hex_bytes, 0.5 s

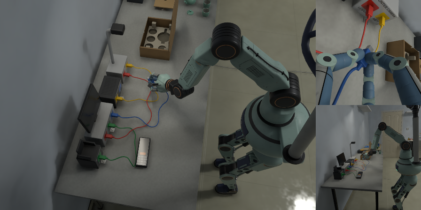R -24 1223 917, -58 54 61, 44 -43 79, 6, tips 0 -16 146, 2 1 144, -13 8 146. Base. Camera 1338, 1 85 53, 100 -1 0

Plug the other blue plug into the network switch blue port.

8F3545A5FC28B0C4F5FFF8008008008008008008077F27F8800800800
